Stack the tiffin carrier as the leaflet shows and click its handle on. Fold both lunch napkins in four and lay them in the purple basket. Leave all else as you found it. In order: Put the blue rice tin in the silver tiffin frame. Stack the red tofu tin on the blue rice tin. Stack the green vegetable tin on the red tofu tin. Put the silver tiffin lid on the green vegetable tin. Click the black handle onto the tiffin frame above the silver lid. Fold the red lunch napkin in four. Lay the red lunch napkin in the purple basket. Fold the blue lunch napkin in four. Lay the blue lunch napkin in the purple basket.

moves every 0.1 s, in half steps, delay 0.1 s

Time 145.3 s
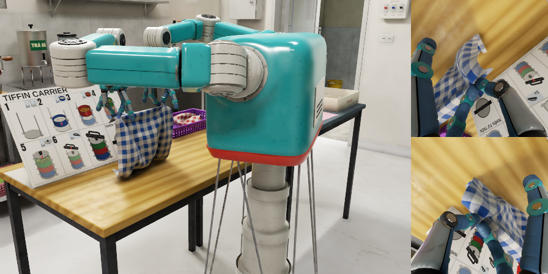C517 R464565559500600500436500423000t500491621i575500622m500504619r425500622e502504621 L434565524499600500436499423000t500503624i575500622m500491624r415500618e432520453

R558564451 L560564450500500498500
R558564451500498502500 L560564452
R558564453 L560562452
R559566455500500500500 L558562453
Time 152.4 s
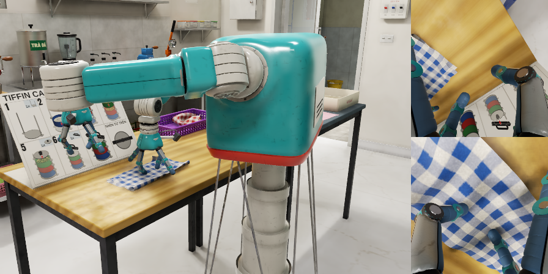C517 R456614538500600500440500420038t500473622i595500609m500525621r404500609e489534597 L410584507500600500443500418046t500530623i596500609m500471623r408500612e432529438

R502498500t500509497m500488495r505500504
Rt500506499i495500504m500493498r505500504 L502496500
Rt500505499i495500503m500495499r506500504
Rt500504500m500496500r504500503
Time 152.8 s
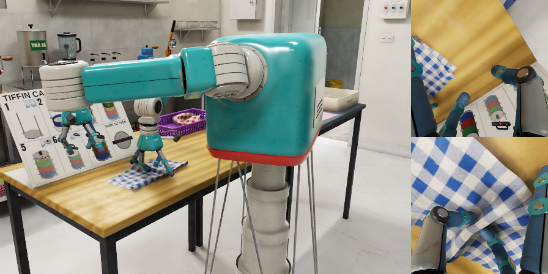C517 R456614538500600500440500420009t500486618i589500615m500509616r411500615e489534597 L410584507500600500443500418046t500530623i596500609m500471623r408500612e432529438

Rt500505499i498500502m500495499
Rt500506499i495500503m500493498r503500502
Rt500507498i494500503m500491497r501500501
Rt500508498i496500502
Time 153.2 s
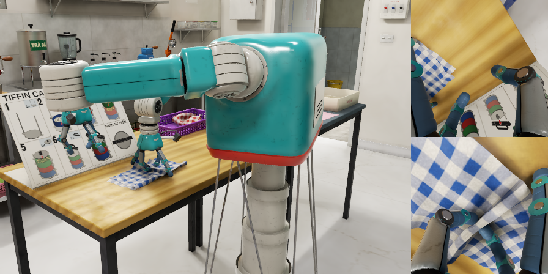C517 R456614538500600500440500420006t500488619i584500618m500508617r415500617e489534597 L410584507500600500443500418046t500530623i596500609m500471623r408500612e432529438

Rt500508497i497500502m500489495
Ri496500502
Rt500508496i497500501m500488493
Ri499500500
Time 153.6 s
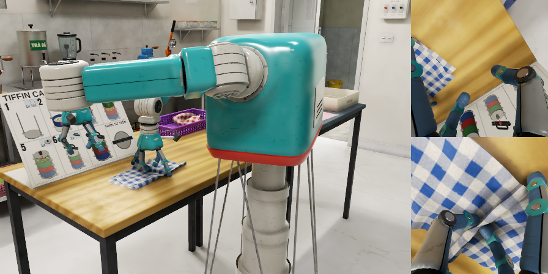C517 R456614538500600500440500420000t500492619i579500621m500506618r416500618e489534597 L410584507500600500443500418046t500530623i596500609m500471623r408500612e432529438

Ri499500500m500490494
Ri498500501
hold
Rt500506497
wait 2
Rm500489494
hold
R502494500
R502470500t500507497m500489493
R502442500
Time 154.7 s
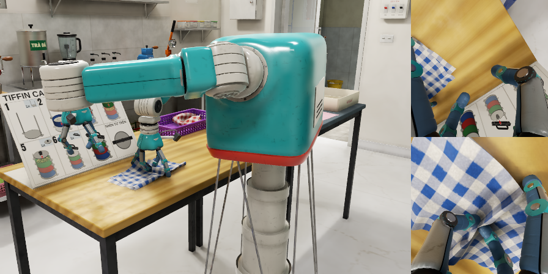C517 R456614538500600500441500420000t500492619i575500622m500505619r416500618e489533597 L410584507500600500443500418046t500530623i596500609m500471623r408500612e432529438

R500422500
R502412500t500507496m500488493e501444512
R501406498e499440506
R502406500t500508496e502446508
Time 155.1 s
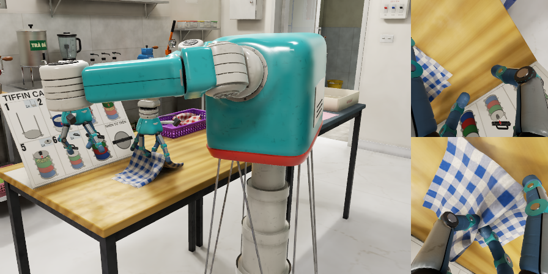C517 R456599538500600500440500420000t500493620i575500622m500506620r416500618e489524600 L410584507500600500443500418046t500530623i596500609m500471623r408500612e432529438

R502408510e508448517 Le500498500
R500410525m500487492
R500430551500502500500
R502452576
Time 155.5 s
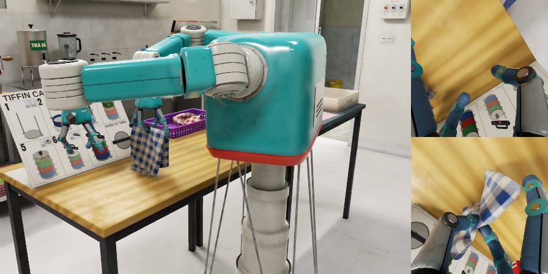C517 R456579541500600500441500420000t500493620i575500622m500506620r416500618e491512603 L410584507500600500443500418046t500530623i596500609m500471623r408500612e432528438

R500466591
R503476596500502500500
R503480596
R501480597e547486556
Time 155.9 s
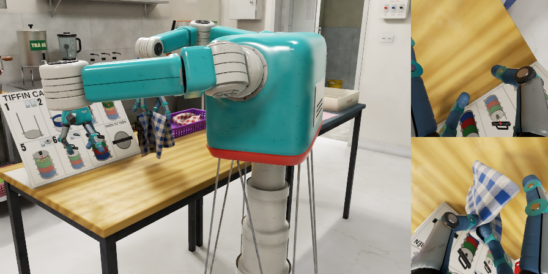C517 R456571560500600500439500420000t500493621i575500622m500506620r416500618e499508618 L410584507500600500443500418046t500530623i596500609m500471623r408500612e432529438

R499480597t500509495
R499478597500502500500
R501480597m500486491
R501480597500502500500
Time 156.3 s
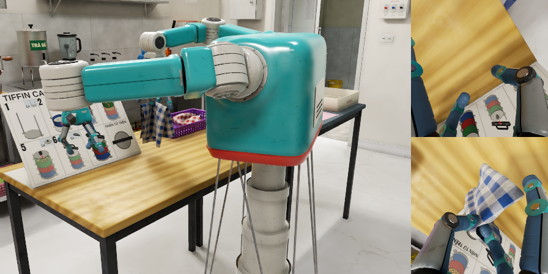C517 R455567581499600500439500421000t500493621i575500622m500506620r416500618e509506630 L410584507500600500443500418046t500530623i596500609m500471623r408500612e432529438

R502482598
R502486598502502500500
R500488599e537494524
R500492599500502500500
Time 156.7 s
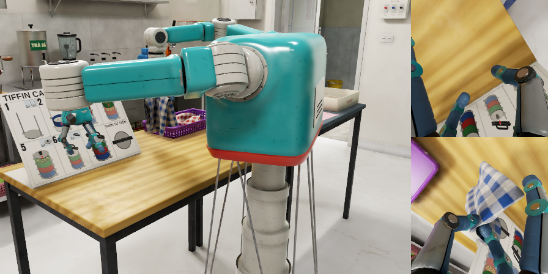C517 R455564603500600500438500422000t500493621i575500622m500506620r416500618e519506638 L410584507500600500443500418046t500530623i596500609m500471623r408500612e432529438

R501494597500502500500
R502498598
R500496599500502500500
R500496599
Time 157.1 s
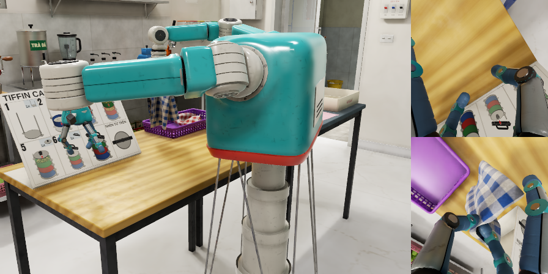C517 R455564625500600500437500422000t500493621i575500622m500506620r416500618e526507642 L410584507500600500443500418046t500530623i596500609m500471623r408500612e432529438

R501496597
R501498595502502500500e500504500
R501498580e495500497
R500494560
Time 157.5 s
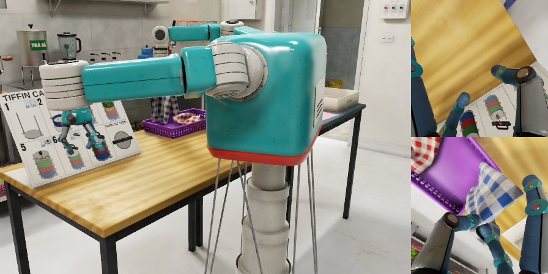C517 R455564646500600500436500423000t500493621i575500622m500506620r416500618e527509643 L410584507500600500443500418046t500530623i596500609m500471623r408500612e432529438

R500496533
R500498510
hold
hold
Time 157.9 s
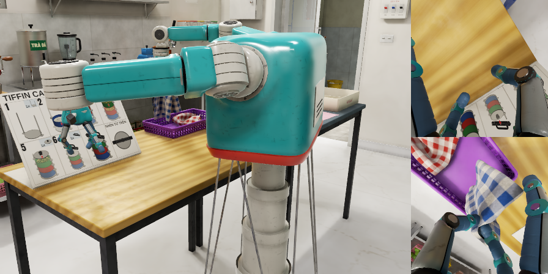C517 R454564655500600500436500423000t500493621i575500622m500506620r416500618e526509642 L410584507500600500443500418046t500530623i596500609m500471623r408500612e432529438

hold
hold
hold
hold
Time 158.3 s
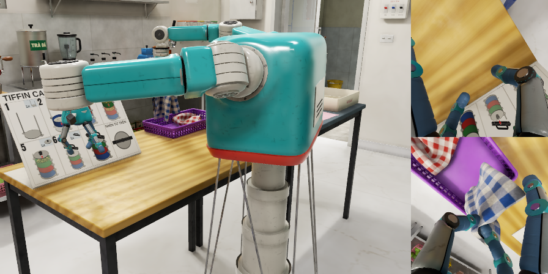C517 R454564655500600501436501423000t500493621i575500622m500506620r416500618e526509642 L410584507500600500443500418046t500530623i596500609m500471623r408500612e432529438

hold
hold
hold
hold
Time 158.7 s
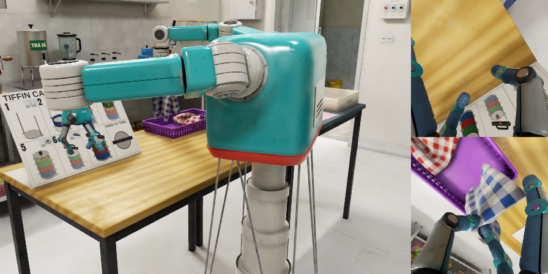C517 R454564655500600501436501423000t500493621i575500622m500506620r416500618e526509642 L410584507500600500443500418046t500530623i596500609m500471623r408500612e432529438

hold
hold
hold
hold
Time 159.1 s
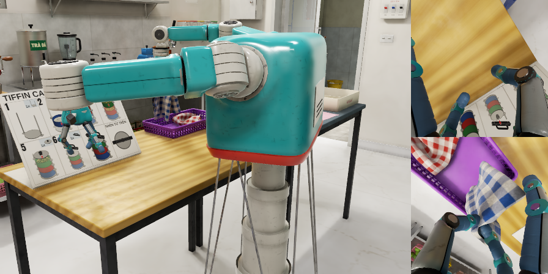C517 R454564655500600501436501423000t500493621i575500622m500506620r416500618e526509642 L410584507500600500443500418046t500530623i596500609m500471623r408500612e432529438

hold
R502500500
R506522501
R506544501
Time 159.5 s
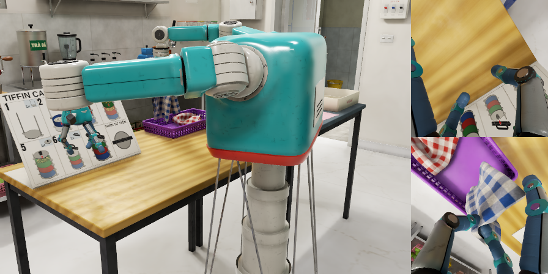C517 R454564655500600501436500423000t500493621i575500622m500506620r416500618e526509642 L410584507500600500443500418046t500530623i596500609m500471623r408500612e432529438

R495552489
R481548472
R470538462
R467526459
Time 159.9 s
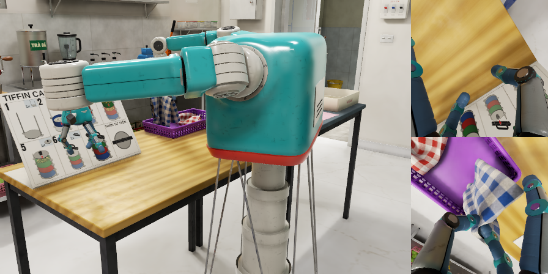C517 R452576651500600500436500423000t500493621i575500622m500506620r416500618e524514642 L410584507500600500443500418046t500530623i596500609m500471623r408500612e432529438

R470522462
R476520471
R488512484
hold
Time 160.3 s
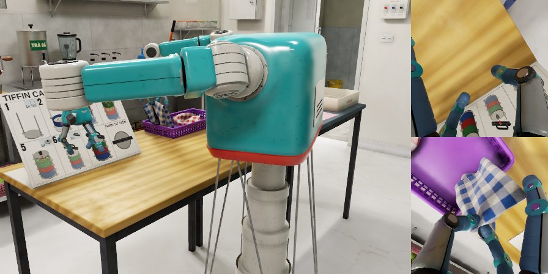C517 R446581644500600500436500423000t500493621i575500622m500506620r416500618e518518639 L410584507500600500443500418046t500530623i596500609m500471623r408500612e432529438

hold
hold
R501498498
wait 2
R516506517498502500500
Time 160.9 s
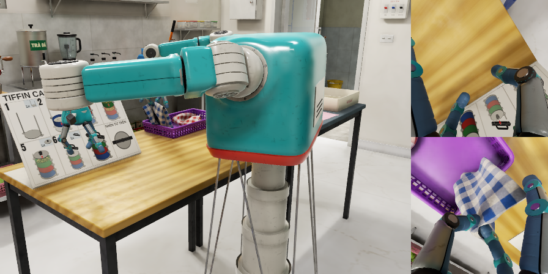C517 R446581644500600500436500424000t500493621i575500622m500506620r416500618e517518638 L410584507500600500443500418046t500530623i596500609m500471623r408500612e432529438

R531514535498506500500e529502518
R545518549500512500500e534500522
R548518554500516502500
R551526555500516500500
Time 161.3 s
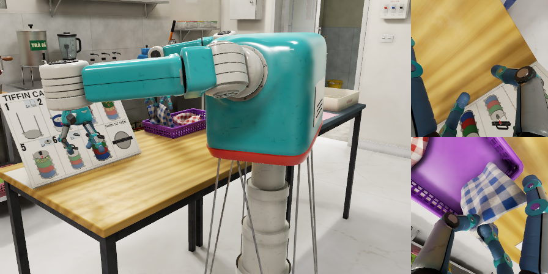C517 R451584650500600500432500427000t500493621i575500622m500506620r416500618e522519641 L410584507500600500443500418046t500530623i596500609m500471623r408500612e432529438

R549534556500516500500
R546540554500512500500
R545544551500508500500
R542544543
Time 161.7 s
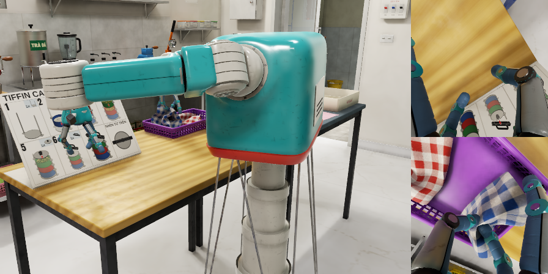C517 R461592663500600500424500435000t500493621i575500622m500506620r416500618e530522646 L410584507500600500443500418046t500530623i596500609m500471623r408500612e432529438

R537540540
R531532535
R526522529
R516510515
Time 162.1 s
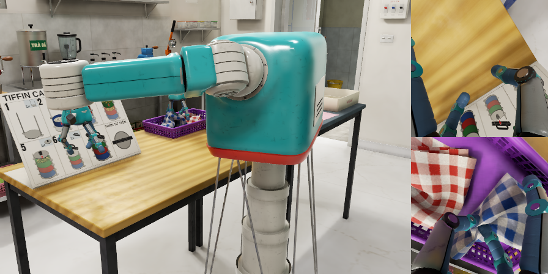C517 R469601672500600500423500436000t500493621i575500622m500506620r416500618e534527647 L410584507500600500443500418046t500530623i596500609m500471623r408500612e432529438

R507502504
hold
hold
hold
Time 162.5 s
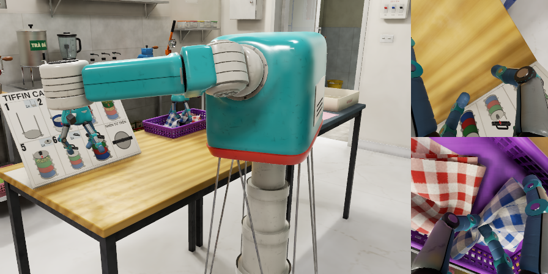C517 R471603674500600500423500436000t500493621i575500622m500506620r416500618e535528648 L410584507500600500443500418046t500530623i596500609m500471623r408500612e432529438

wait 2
R505496505500486500500
R511496512500470500500e504492501
R514496515500466500500
R514494513500468500500
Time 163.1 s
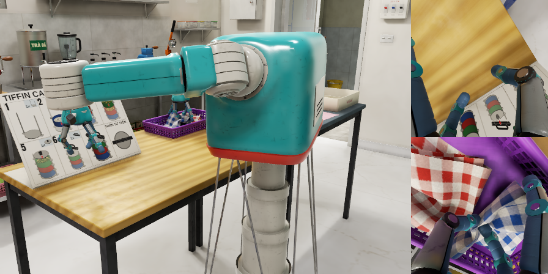C517 R472603675500600500431500428000t500493621i575500622m500506620r416500618e536527648 L410584507500600500443500418046t500530623i596500609m500471623r408500612e432529438

R510496508500480500500
hold
hold
hold
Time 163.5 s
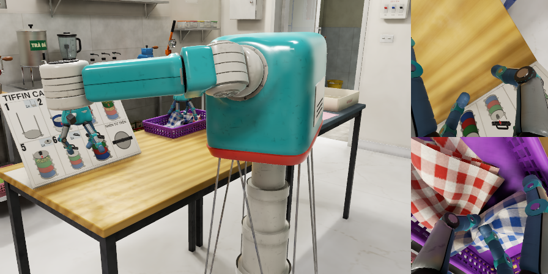C517 R474603677500600500442500418000t500493621i575500622m500506620r416500618e536527648 L410584507500600500443500418046t500530623i596500609m500471623r408500612e432529438

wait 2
Rt500506496i502500499m500489493r498500499
Rt500495500i510500494m500502499r494500495
Rt500482502i516500490m500517502r490500492
Rt500479503i514500492m500523503
Rt500483502i511500493m500521503r492500493
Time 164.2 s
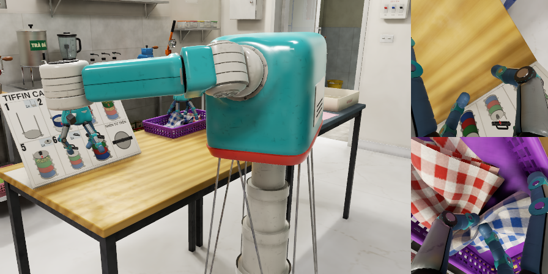C517 R474603677500600500442500418008t500487621i583500618m500509620r412500615e536527648 L410584507500600500443500418046t500530623i596500609m500471623r408500612e432529438

Ri508500494
hold
Rm500502500
hold
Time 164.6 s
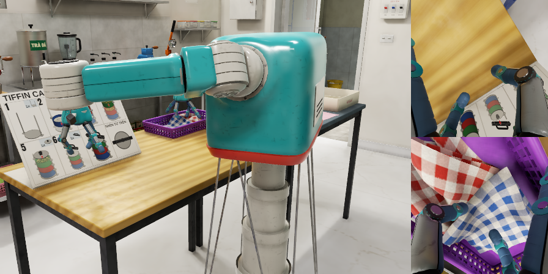C517 R474603677500600500442500418045t500471623i595500609m500529623r404500608e536527648 L410584507500600500443500418046t500530623i596500609m500471623r408500612e432529438

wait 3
R502488500
R505474503
R510452508
R516428515
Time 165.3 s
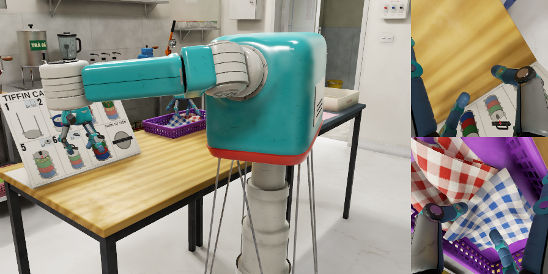C517 R474600678500600500442500418045t500471623i596500609m500529623r404500608e537526648 L410584507500600500443500418046t500530623i596500609m500471623r408500612e432529438

R535426526
R561446538
R570466540r500500501
R558476533
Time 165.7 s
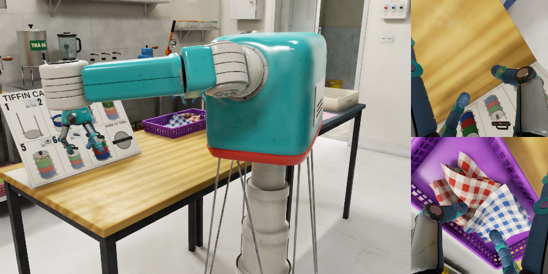C517 R484587685500600500442500418045t500471623i596500609m500529623r404500608e545519651 L410584507500600500443500418046t500530623i596500609m500471623r408500612e432529438

R536484522
R516492508
hold
hold
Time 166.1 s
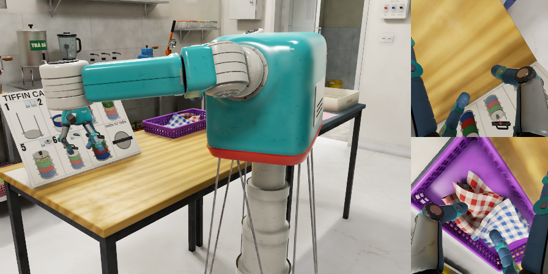C517 R490584689500600500442500418045t500470623i596500609m500529623r404500609e551517652 L410584507500600500443500418046t500530623i596500609m500471623r408500612e432529438

R501500498498508499500t500504500m500496500
R501504494493518498500t500512500m500488500
R500506492489526497500t500512500
R500506492489532497500t500512500m500488500
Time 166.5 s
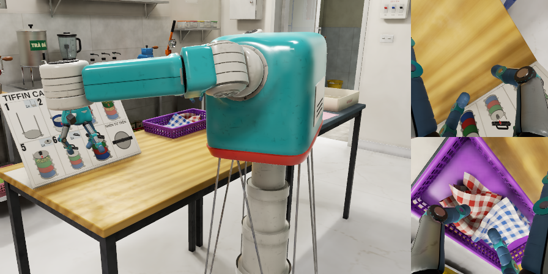C517 R490585688501600496435498424032t500478623i596500609m500523623r404500609e550518652 L410584507500600500443500418046t500530623i596500609m500471623r408500612e432529438

R500506490489534497500t500502499m500496499
R500508490488532495500t500506497i499500501m500490496r501500501e483506496
R501508489486532495500t500502500i500500499m500497500r500500499
R500506490486534495500t500505499i499500500m500493498r501500500
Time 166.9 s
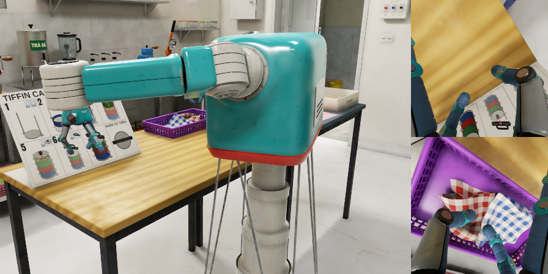C517 R490588685503599487418495442014t500486622i596500609m500513621r404500609e547520651 L410584507500600500443500418046t500530623i596500609m500471623r408500612e432529438

R501506489488534495500t500508496i497500502m500489494r503500503
R501508489488532495500t500499501i502500498m500501501r498500498
R501508489488532495500t500501500i503500497m500497499r498500498
R502508491486534495500t500497503i505500495m500505504r497500497
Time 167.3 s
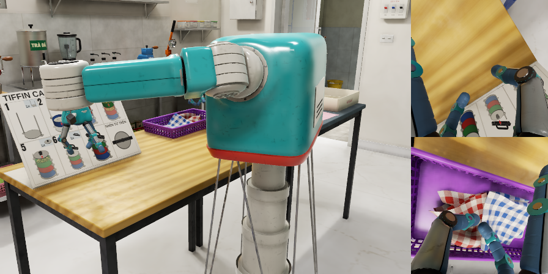C517 R489590683502597477406494465005t500490621i591500613m500508620r407500611e544523651 L410584507500600500443500418046t500530623i596500609m500471623r408500612e432529438

R502508491487534497500t500501500i504500496m500499500r499500499
R501508489489532497500t500498501i505500496m500504502r498500498
R501506489488532495500t500499501r499500499
R501506489486534495500i502500498
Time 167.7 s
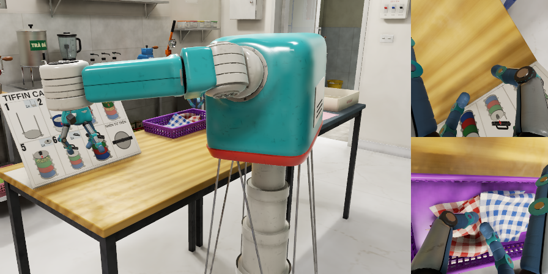C517 R489592681498595467401495491008t500489622i593500611m500510622r405500609e543525650 L410584507500600500443500418046t500530623i596500609m500471623r408500612e432529438

R501508489488534495500i502500498m500501501
R501510489489530497500i502500498
R502518491491524498500
R501524496495514497500
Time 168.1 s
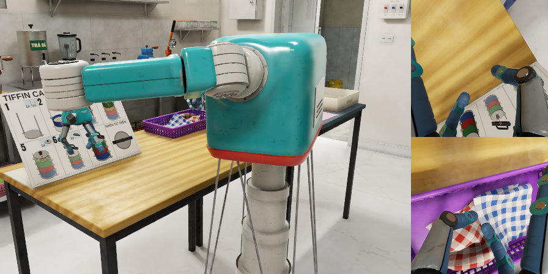C517 R489595679493591460401499515011t500488623i594500611m500512623r404500609e543528650 L410584507500600500443500418046t500530623i596500609m500471623r408500612e432529438

R501518498498506499500i503500497
Ri503500497
hold
hold
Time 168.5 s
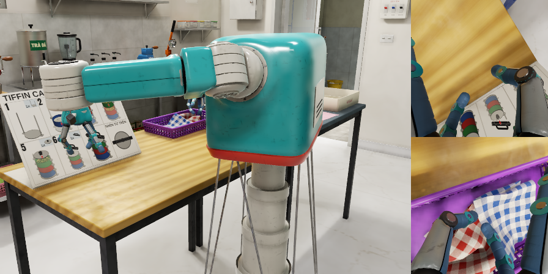C517 R489598678492591459402500520011t500488623i594500610m500512623r404500609e543531650 L410584507500600500443500418046t500530623i596500609m500471623r408500612e432529438

R500512500
R498528500
R498536500
R500532500
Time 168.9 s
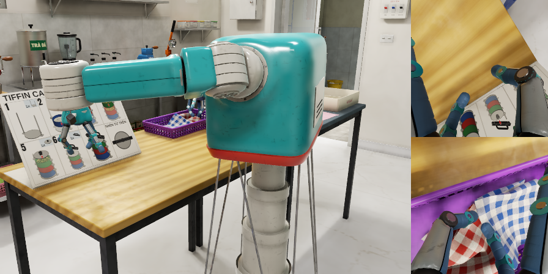C517 R489602678492591459402500519011t500488623i594500610m500512623r404500608e541533649 L410584507500600500443500418046t500530623i596500609m500471623r408500612e432529438

R500518498
hold
R502498500
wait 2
R505500497500514500500e519490510
